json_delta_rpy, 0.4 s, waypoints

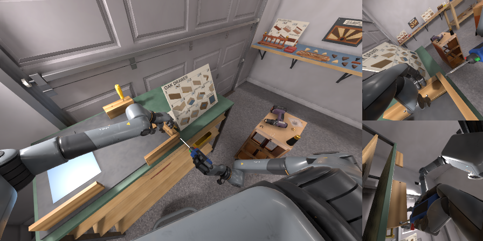R 343 -197 44, 93 35 8, -33 74 59, 36, tips 16 20 123, 26 71 125, 6 75 124, -14 68 121. L 538 -88 99, 2 -9 -100, -40 91 -9, 30, tips 17 -24 123, 26 -69 125, 6 -71 125, -15 -70 121. Base. Camera 117 -26 635, 63 -22 -75, -33 -94 0

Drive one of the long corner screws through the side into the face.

{"right": {"position": {"x": 9.5, "y": 2.4, "z": -0.7}, "rotation": {"roll": 0.0, "pitch": 0.5, "yaw": 0.3}, "grip": 0.23, "thumb": {"thumb_x": 6.9, "thumb_y": 44.1, "thumb_z": -17.0}, "index": {"index_x": -2.0, "index_y": -27.9, "index_z": -10.1}, "middle": {"middle_x": -1.0, "middle_y": -17.9, "middle_z": -6.1}, "ring": {"ring_x": -2.0, "ring_y": -0.3, "ring_z": 0.0}}, "left": {"position": {"x": -4.9, "y": 5.7, "z": -29.4}, "rotation": {"roll": 2.4, "pitch": 3.3, "yaw": 0.1}, "grip": 0.36, "thumb": {"thumb_x": 0.1, "thumb_y": 0.1, "thumb_z": 0.0}, "index": {"index_x": 0.0, "index_y": -2.1, "index_z": -0.2}, "middle": {"middle_x": 0.0, "middle_y": -7.3, "middle_z": 5.6}, "ring": {"ring_x": 0.2, "ring_y": 0.8, "ring_z": 0.0}}, "base": {"forward": 0.1, "left": 0.0, "turn_left": 0.0}}
